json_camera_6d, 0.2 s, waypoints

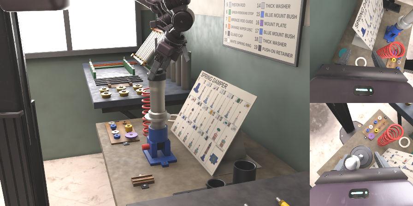R 8 -104 1124, -40 78 47, 43 -30 85, 79. L 118 -197 1466, 32 92 -23, -86 18 -48, 66. Base. Camera 575, -3 -95 -31
{"right": {"position": [0.008, -0.104, 1.124], "rotation": [-0.811, -0.545, 0.215, 0.427, -0.298, 0.854], "gripper": 0.079}, "left": {"position": [0.118, -0.197, 1.466], "rotation": [0.397, -0.350, -0.848, -0.860, 0.179, -0.477], "gripper": 0.066}, "base": [0.000, 0.000, 0.000]}

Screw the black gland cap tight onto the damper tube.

{"right": {"position": [0.007, -0.103, 1.123], "rotation": [-0.813, -0.544, 0.209, 0.420, -0.298, 0.857], "gripper": 0.056}, "left": {"position": [0.118, -0.197, 1.465], "rotation": [0.397, -0.349, -0.849, -0.860, 0.180, -0.477], "gripper": 0.066}, "base": [0.000, 0.000, 0.000]}
